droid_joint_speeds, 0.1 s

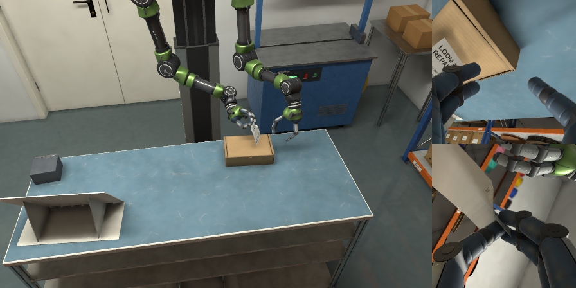R joints -70 4 67 -78 -62 57, 431 208 988, 84 51 17, -46 51 73, 0, tips 0 -6 144, 12 3 146, -12 3 146. L joints 25 -1 101 9 -66 -151, 504 337 952, 15 -42 -89, 70 68 -21, 53, tips 0 35 145, 12 -34 146, -12 -35 147. Torso joints 778. Base. Camera 1662 -117 2055, -72 8 -69, 14 99 -3

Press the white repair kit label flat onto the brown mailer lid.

[0.02, -0.01, 0.00, -0.01, 0.02, 0.01, 1.00, 0.000, 0.000, 0.000, 0.000, 0.000, 0.000, 0.000, 0.000, 0.000, -0.02, 0.00, 0.00, -0.01, 0.00, 0.02, 0.58, 0.000, 0.000, 0.000, 0.000, 0.000, 0.000, 0.000, 0.000, 0.000, 0.000, 0.000, 0.000, 0.00]
